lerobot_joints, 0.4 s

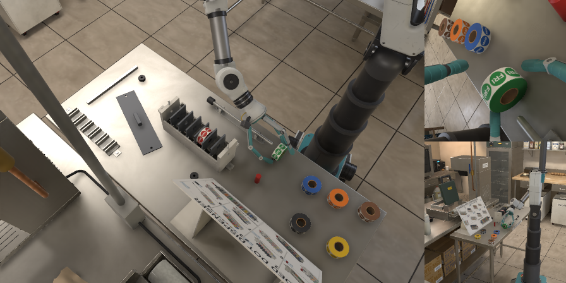R joints -2 72 -54 104 -40 28 -118, 313 -165 43, 17 79 -59, -12 -58 -81, 79, tips 0 -46 199, 39 23 199, -40 23 199. Torso joints 537. Base. Camera 855 -137 998, -43 -22 -88, -48 87 1
{"j1.pos": -2.4, "j2.pos": 71.9, "j3.pos": -54.4, "j4.pos": 104.3, "j5.pos": -40.4, "j6.pos": 28.4, "j7.pos": -117.8, "grip.pos": 45, "thumb_x.pos": 0.0, "thumb_y.pos": -46.3, "thumb_z.pos": 199.2, "index_x.pos": 39.4, "index_y.pos": 22.7, "index_z.pos": 199.4, "middle_x.pos": -39.9, "middle_y.pos": 22.8, "middle_z.pos": 199.2, "t1.pos": 537.5, "forward.pos": 0.0, "left.pos": 0.0, "turn_left.pos": 0.0}

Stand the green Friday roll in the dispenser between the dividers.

{"j1.pos": 2.7, "j2.pos": 73.9, "j3.pos": -58.6, "j4.pos": 106.8, "j5.pos": -47.9, "j6.pos": 25.7, "j7.pos": -108.5, "grip.pos": 45, "thumb_x.pos": 0.0, "thumb_y.pos": -46.8, "thumb_z.pos": 199.2, "index_x.pos": 39.3, "index_y.pos": 22.2, "index_z.pos": 199.3, "middle_x.pos": -39.5, "middle_y.pos": 22.6, "middle_z.pos": 199.3, "t1.pos": 537.4, "forward.pos": 0.0, "left.pos": 0.0, "turn_left.pos": 0.0}
